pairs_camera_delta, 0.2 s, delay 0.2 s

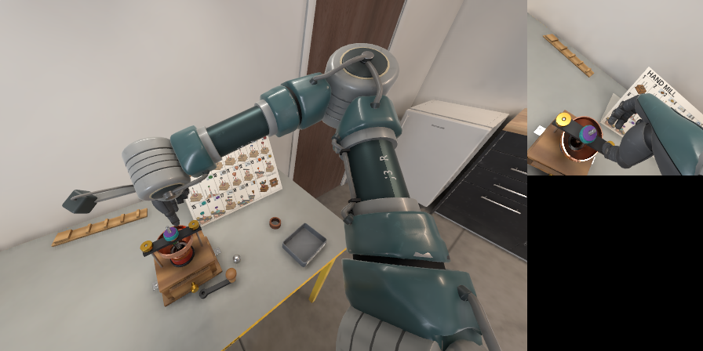R -223 97 433, -1 79 61, -55 -51 66, 30, tips 15 24 124, 24 69 126, 7 69 125, -10 40 66, -22 39 60. Base. Camera 586, 0 -79 -61

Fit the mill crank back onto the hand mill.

position x=-1 y=+10 z=+7 grip=-12 thumb thumb_x=+0 thumb_y=+6 thumb_z=+0 index index_x=+0 index_y=-9 index_z=+0 middle middle_x=+0 middle_y=-7 middle_z=+0 ring ring_x=+0 ring_y=+0 ring_z=+0 little little_x=+0 little_y=+0 little_z=+0 | base forward=+0 left=+0 turn_left=+0.0
